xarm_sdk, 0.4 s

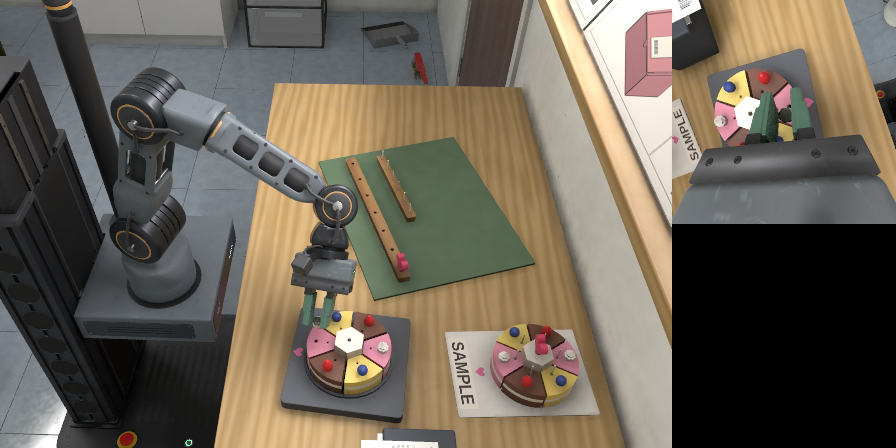R 410 -247 119, -13 -69 -71, -98 19 -1, 18. Base. Camera 467 -886 1002, -3 70 -72, 100 4 0
arm.set_servo_cartesian([409.9, -246.9, 118.8, -179.6, -44.4, -101.3])
arm.set_gripper_position(163)
base.move(0.0, 0.0, 0.0)

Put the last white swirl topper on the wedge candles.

arm.set_servo_cartesian([406.8, -256.9, 101.7, -179.8, -44.9, -103.0])
arm.set_gripper_position(154)
base.move(0.1, 0.0, 0.0)
